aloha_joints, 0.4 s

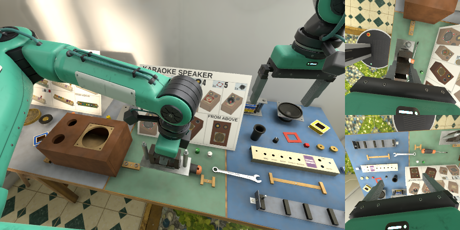R joints 120 53 -96 121 -65 97 -112, 437 -240 336, 0 0 -100, 0 100 0, 110. L joints 98 20 -92 128 98 -95 10, 354 31 193, 3 17 -98, 99 -14 0, 32. Torso joints 587. Base. Camera 119 -12 600, 69 6 -73, 8 -100 -1
[1.704, 0.352, -1.605, 2.235, 1.705, -1.661, 0.167, 0.29, 2.100, 0.924, -1.683, 2.107, -1.136, 1.690, -1.953, 1.00, 0.587, 0.000, 0.000, 0.000]

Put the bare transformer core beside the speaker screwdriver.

[1.596, 0.291, -1.734, 2.231, 1.535, -1.586, 0.229, 0.18, 2.100, 0.924, -1.682, 2.108, -1.136, 1.690, -1.952, 1.00, 0.587, 0.000, 0.000, 0.000]
